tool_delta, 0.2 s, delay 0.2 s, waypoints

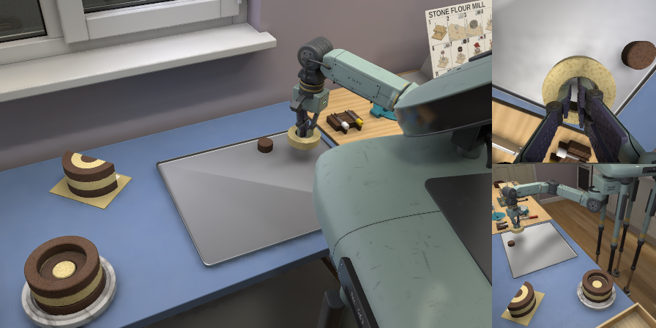R 186 788 1130, 0 100 1, -79 0 62, 9. Base. Camera 872, 1 62 78, 100 -2 0

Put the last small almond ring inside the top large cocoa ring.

R528503500500501499501 B500500500
